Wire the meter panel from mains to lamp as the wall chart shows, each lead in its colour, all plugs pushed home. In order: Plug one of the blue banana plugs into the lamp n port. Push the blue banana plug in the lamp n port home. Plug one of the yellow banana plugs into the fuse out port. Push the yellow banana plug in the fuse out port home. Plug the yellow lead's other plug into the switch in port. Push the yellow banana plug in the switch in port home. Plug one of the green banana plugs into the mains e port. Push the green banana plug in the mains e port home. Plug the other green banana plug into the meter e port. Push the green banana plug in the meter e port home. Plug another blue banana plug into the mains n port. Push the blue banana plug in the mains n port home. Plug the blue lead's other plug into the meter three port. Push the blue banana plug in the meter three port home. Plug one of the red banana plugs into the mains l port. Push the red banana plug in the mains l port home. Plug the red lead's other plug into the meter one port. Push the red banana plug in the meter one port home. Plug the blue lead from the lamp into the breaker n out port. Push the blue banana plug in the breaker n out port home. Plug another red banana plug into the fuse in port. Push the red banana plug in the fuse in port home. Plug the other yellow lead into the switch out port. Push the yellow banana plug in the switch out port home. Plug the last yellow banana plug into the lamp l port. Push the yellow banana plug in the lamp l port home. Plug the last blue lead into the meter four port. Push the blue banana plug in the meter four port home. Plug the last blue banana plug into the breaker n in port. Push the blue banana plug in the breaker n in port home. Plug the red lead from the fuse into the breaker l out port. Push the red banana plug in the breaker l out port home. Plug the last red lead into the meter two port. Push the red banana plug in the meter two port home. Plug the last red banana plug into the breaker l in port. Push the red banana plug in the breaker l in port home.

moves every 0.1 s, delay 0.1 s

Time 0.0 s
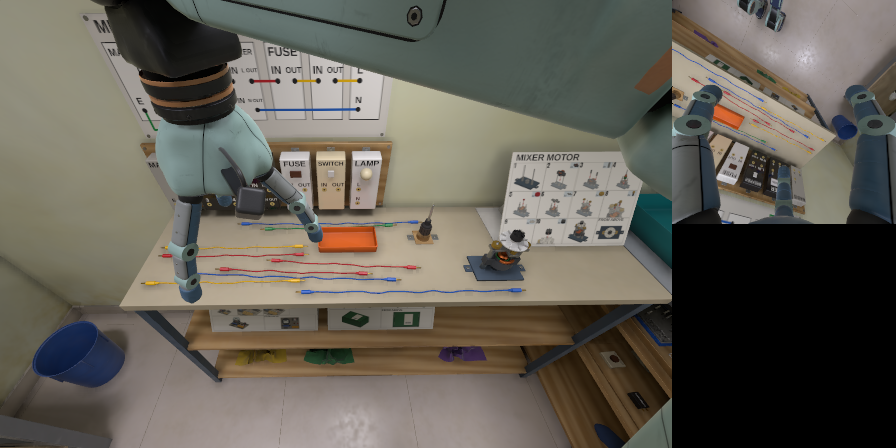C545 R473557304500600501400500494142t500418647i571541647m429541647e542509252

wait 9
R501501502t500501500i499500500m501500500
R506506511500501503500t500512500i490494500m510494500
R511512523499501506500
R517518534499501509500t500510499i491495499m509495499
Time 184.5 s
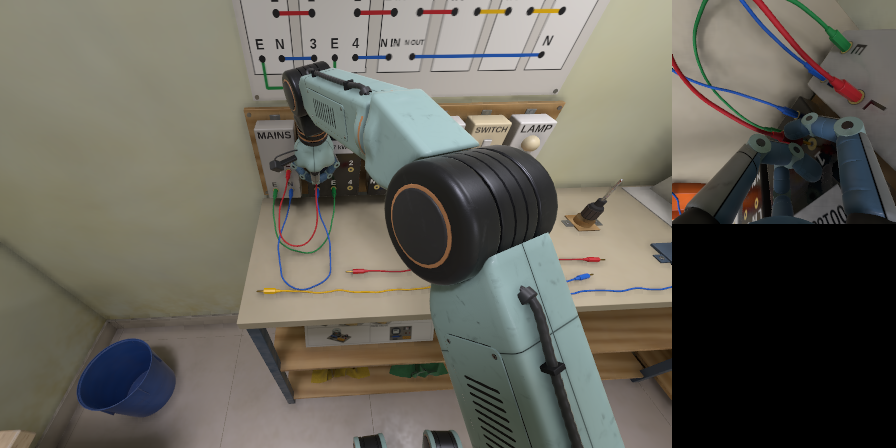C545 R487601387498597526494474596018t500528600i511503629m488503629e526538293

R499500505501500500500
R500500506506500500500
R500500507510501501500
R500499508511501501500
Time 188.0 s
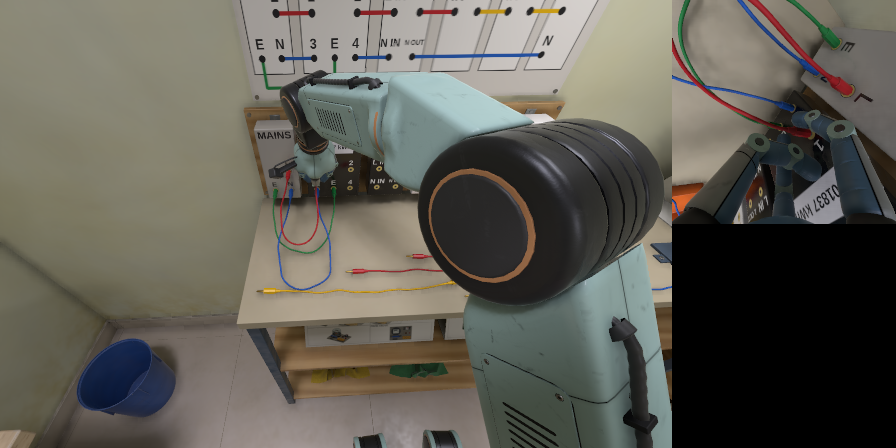C545 R488598385497591541495459591028t500528602i517509647m484509646e530528283

Ri492496500m508496501
Ri484491491m516491491
Ri484491491m516491491
Ri484491489m516491489
Ri484493489m516493489
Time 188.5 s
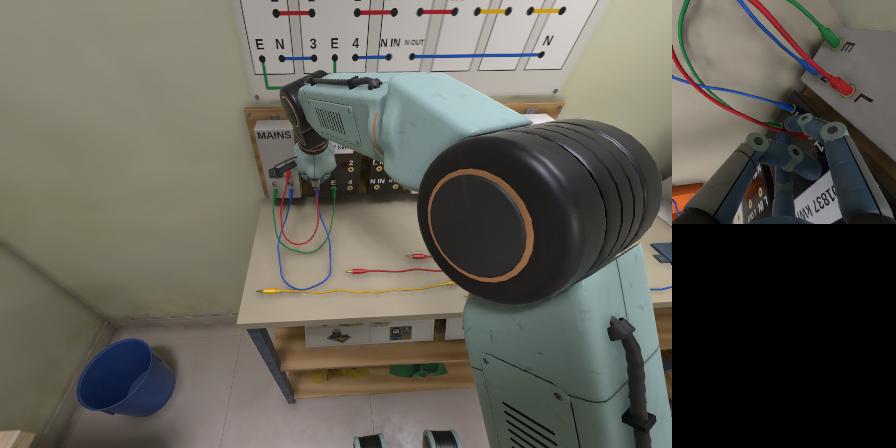C545 R488598385497591541495459591015t500528602i509504644m492503643e530528283

Ri483495489m516495489
Rt500500499i484497490
Rt500500498
Rm515497491
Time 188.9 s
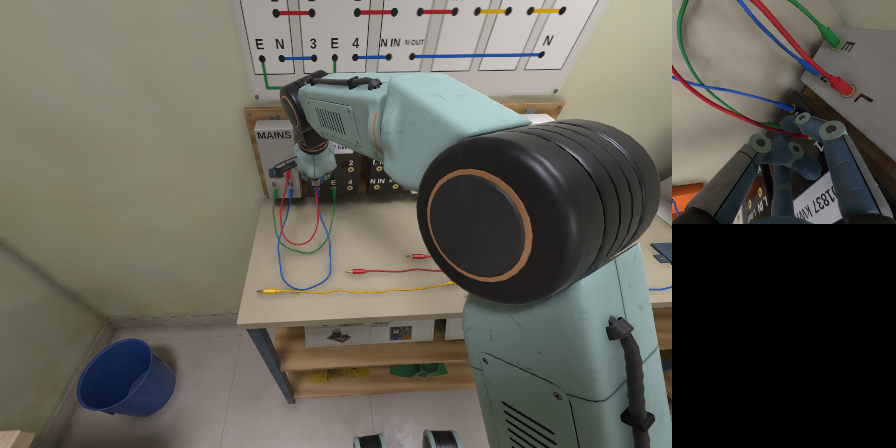C545 R488598385497591541495459591014t500528601i508501642m492501642e530528283

hold
hold
R500499503
R499499507
R499499512
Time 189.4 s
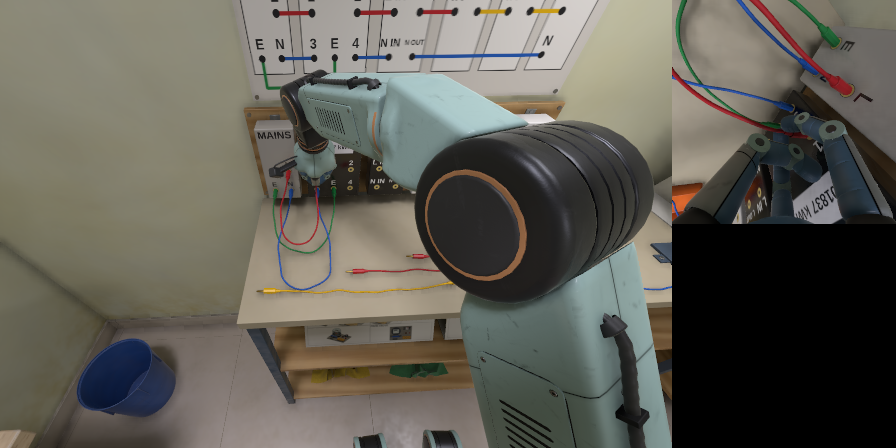C545 R488598386497591541495459591014t500528600i508499641m492499641e530529284

R499500516
R499500517
R499499516
R500498513501500500500t500499499
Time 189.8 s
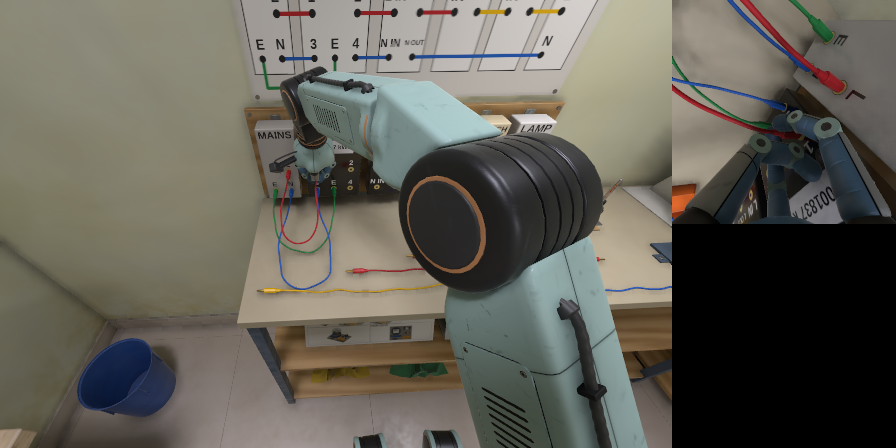C545 R487598391497592540494460591021t500528600i507489637m492488637e528534289

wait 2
Rt500500501
hold
R500500509t500501502
R500501509
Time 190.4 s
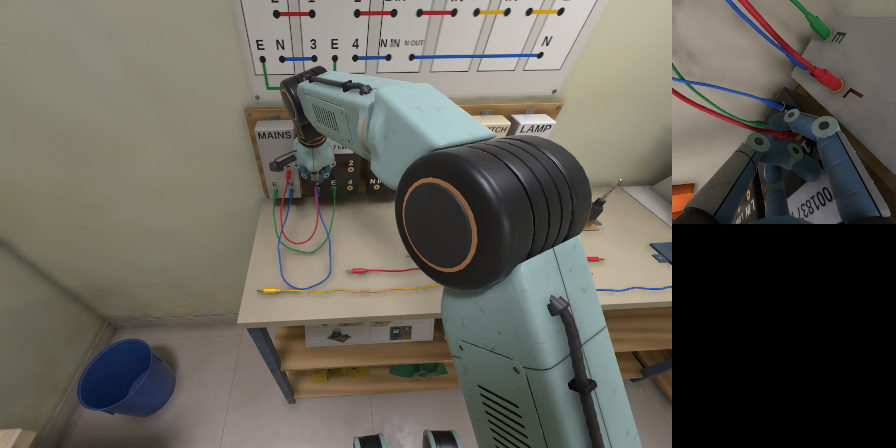C545 R487598391498591540494459591023t500528601i507487636m493486636e527534289

hold
hold
hold
R501500500
R502500492
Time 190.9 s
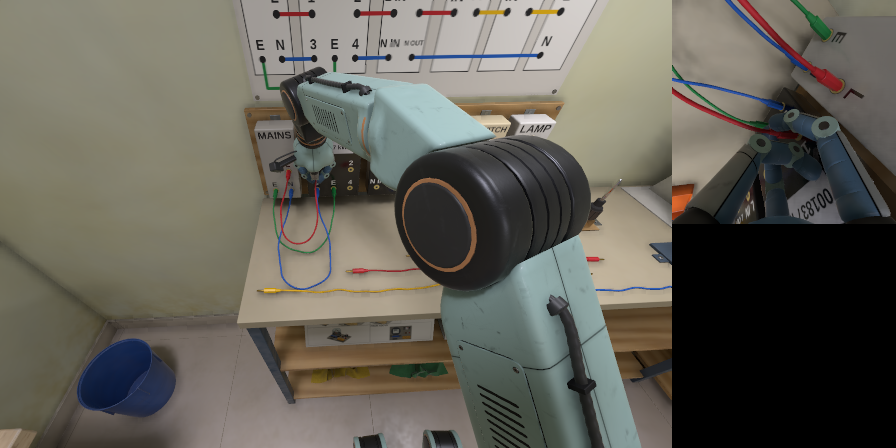C545 R487599391497591541494459591022t500528602i507488636m493487636e528533288

R501500494
Ri486505494
Ri486502493m513502493
hold
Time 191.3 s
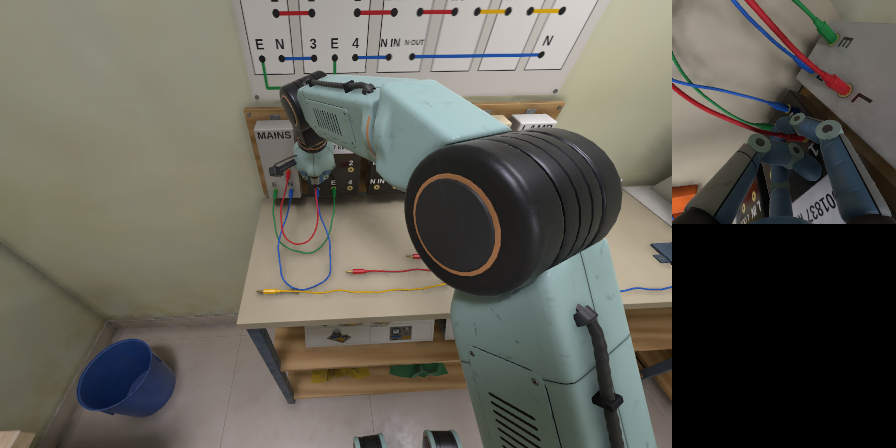C545 R487599388497591541494459591012t500529602i505496639m495495639e529531286

Rt500500501i509505505m491505505
Ri511506504m489506504
Rm489506503
Rt500499498i509507501m491507501
Ri510507502m489509502
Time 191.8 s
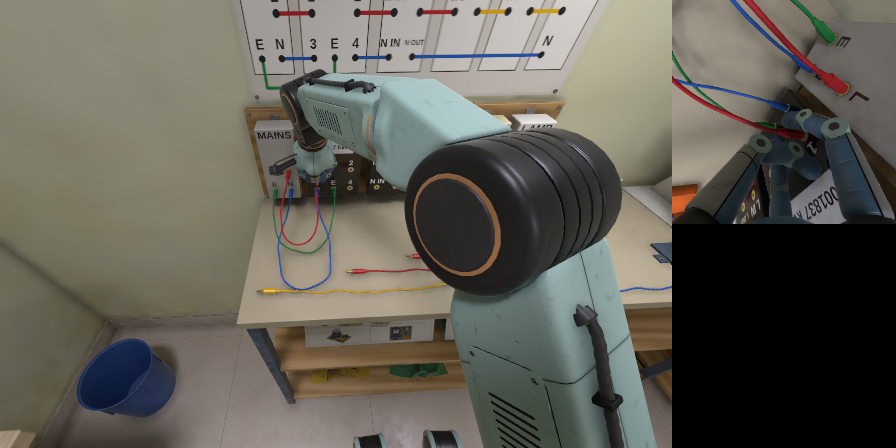C545 R487599388497591541494459591022t500528603i514500643m486499642e528531286

R500500499i504506503m496507503
Ri499505503m501505503
Ri496503502m505503502
Rt500501501
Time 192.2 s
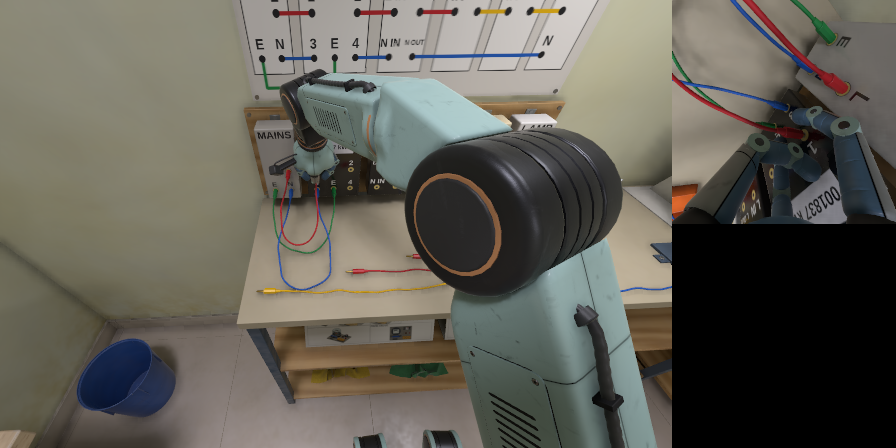C545 R487599388497591541494459591031t500528600i520508646m480508646e528531286

hold
Rt500501501
Rt500500501
hold
Ri499501500
R501499496
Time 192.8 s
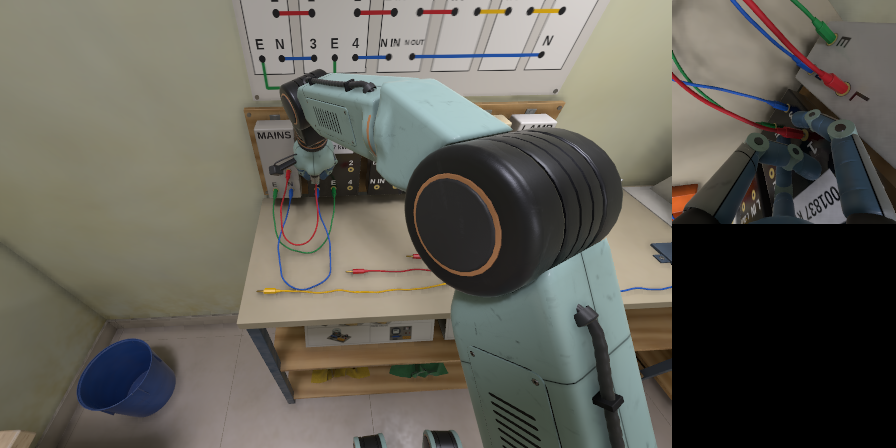C545 R487599388497591541494459591029t500528602i517509646m483509646e528531286

R501498493
R501497491
R501498492
R501499495
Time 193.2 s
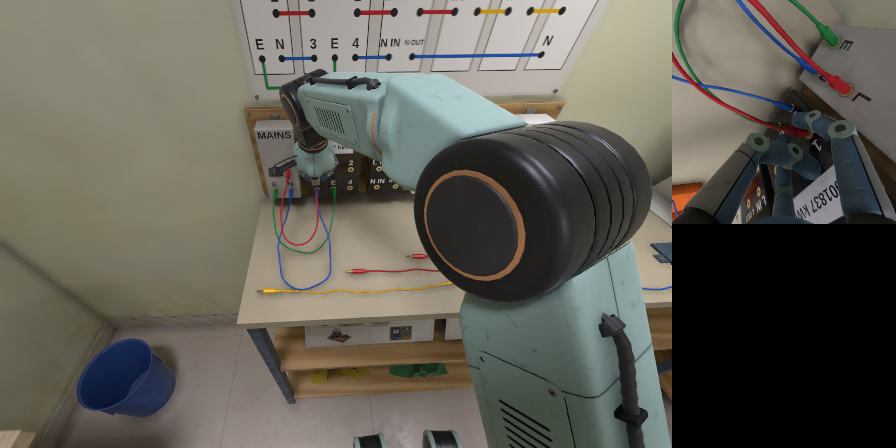C545 R488598385497591541494459591028t500528602i517510646m483509646e530528283

hold
hold
hold
Ri487492495m513493495
Ri484490491m516491491
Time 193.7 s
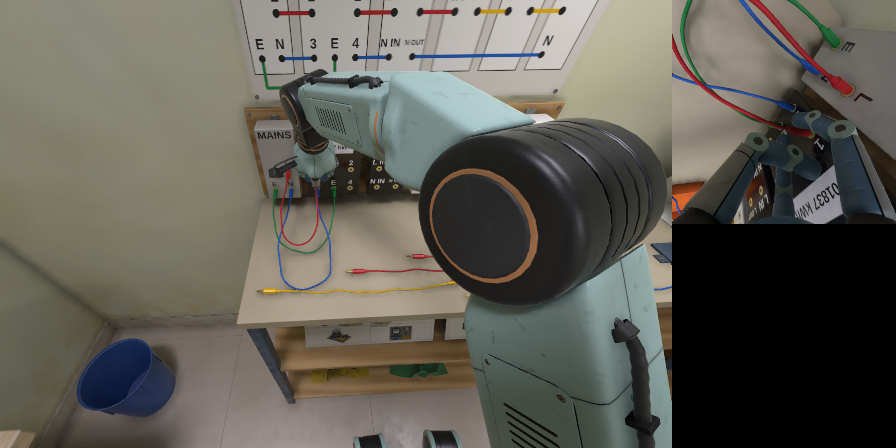C545 R488597384497591541494459591025t500528602i514508646m486508645e530528283

Ri484491490m516491490
Ri485492489m515492489
Ri484493489m516493489
Ri484495489
